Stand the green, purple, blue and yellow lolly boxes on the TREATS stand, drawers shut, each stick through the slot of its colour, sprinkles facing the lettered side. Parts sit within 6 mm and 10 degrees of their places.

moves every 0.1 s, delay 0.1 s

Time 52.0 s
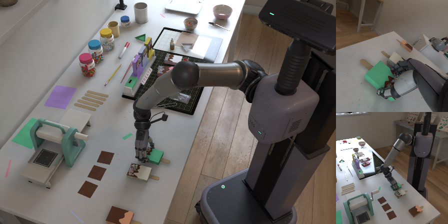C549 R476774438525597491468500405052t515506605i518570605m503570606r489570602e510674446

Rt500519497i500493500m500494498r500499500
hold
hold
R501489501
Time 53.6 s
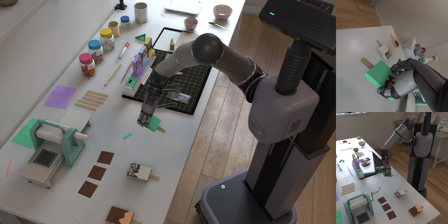C549 R475748465476597509468501405050t515508604i518571605m503571605r489571602e526650450

R497482552509500524500
R496484552509500524500
R494485553509500524500
R493487553509500523500
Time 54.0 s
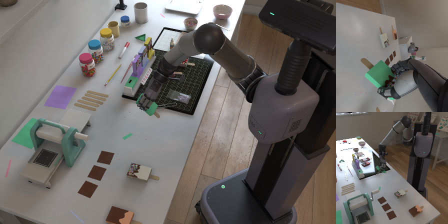C549 R473741482452586517468502405050t515508604i518571605m503571605r489571602e526647457

R492488553509500523500
R491489553509500524500
R490490552509500524500
R488491552509500524500
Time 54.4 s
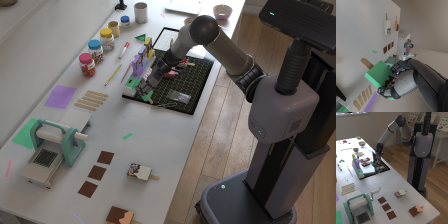C549 R470737499432569525468502405050t515508604i518571605m503571605r489571602e523647468

R485492552509499524500
R483494551509499523500
R480496550509500523500
R478498544508500520500
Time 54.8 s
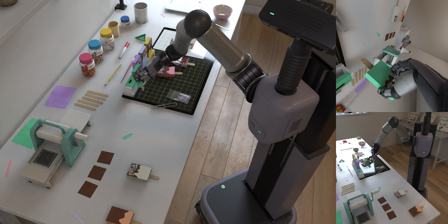C549 R465734516417547529468503405050t515508604i518571605m503571605r489571602e519651482

R478501538507500517500
R480505528504500511500
R484510519
R489511510501501503500
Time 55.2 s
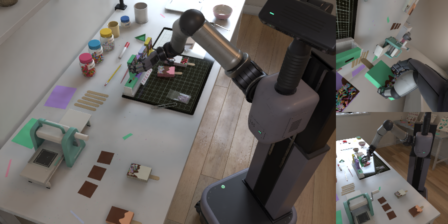C549 R458734529410528532468504405050t515508604i518571605m503571605r489571602e516659494

R495510504e498509511
R499508500
R500505499
hold
